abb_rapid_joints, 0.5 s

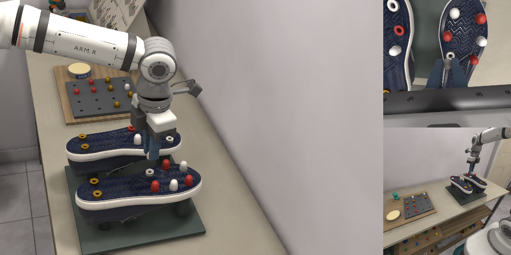R joints 10 9 96 0 75 -22, 519 -80 973, 0 0 -100, 21 -98 0, 14. Torso joints 294. Base. Camera 281 -868 1663, 30 74 -60, 95 -31 10
MoveAbsJ [9.8,8.8,95.9,0.0,75.2,-22.0], vmax, fine, tool0;
g_MoveTo 14.2;
Set_torso [294.3];
Set_base [0.0,0.0,0.0];

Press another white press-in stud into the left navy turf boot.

MoveAbsJ [10.6,8.9,96.5,-0.2,74.5,-22.7], vmax, fine, tool0;
g_MoveTo 0.2;
